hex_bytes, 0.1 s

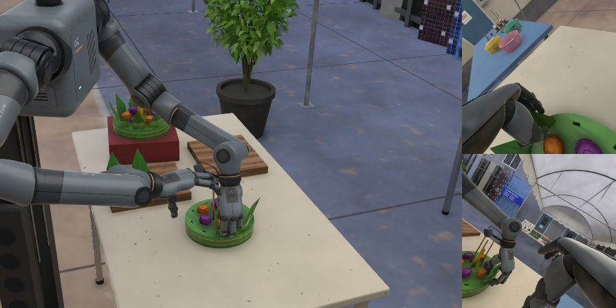R -73 766 1202, 39 86 33, 78 -50 39, 96, tips 17 -13 122, 29 106 123, 6 107 125, -18 107 121. L 10 965 1364, -6 97 25, -22 -26 94, 23, tips 17 -27 123, 25 -66 125, 6 -66 125, -13 -41 66. Base. Camera 1038, 1 47 88, 100 -3 0

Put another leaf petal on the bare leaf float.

8008008008008008000008008008008008008008008008008008008008027FE798800800800C49800800800800800800800800800800800800800800800
